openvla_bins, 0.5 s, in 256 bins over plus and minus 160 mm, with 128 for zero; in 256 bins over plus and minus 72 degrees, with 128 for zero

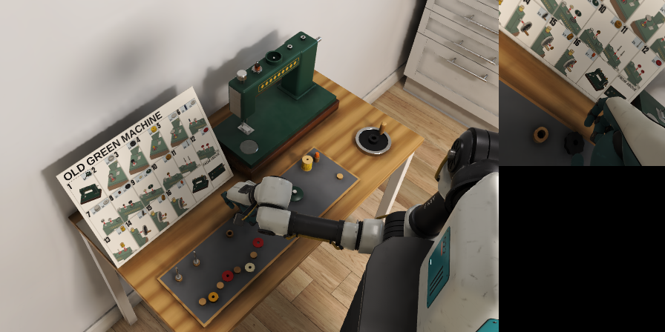R -26 133 1396, -1 61 79, -72 -56 42, 26, tips 16 18 106, 17 76 107, 7 43 74, -10 40 66, -21 39 60. Base. Camera 1222, 0 -61 -80

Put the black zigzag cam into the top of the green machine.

127 127 129 128 128 128 69 128 128 128 128 128 128 128 128 128 128 128 128 128 128 128 128 128 128
